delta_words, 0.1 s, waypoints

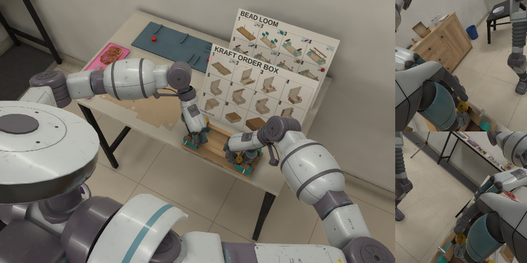R 98 1168 606, -1 100 1, -95 -1 31, 18, tips 21 38 153, 35 76 154, 9 78 155. L -65 1169 706, -1 100 0, -51 -1 86, 19, tips 21 -38 153, 34 -78 155, 9 -75 153. Base. Camera 2068, -4 85 53, 100 5 0

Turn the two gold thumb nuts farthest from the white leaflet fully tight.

R left 1 away 2 ccw 34 open 8t500496500i500504500m500504500 L left 2 near 1 ccw 34 tipright 1 open 7t501503500i500496500m500496500 B499500500
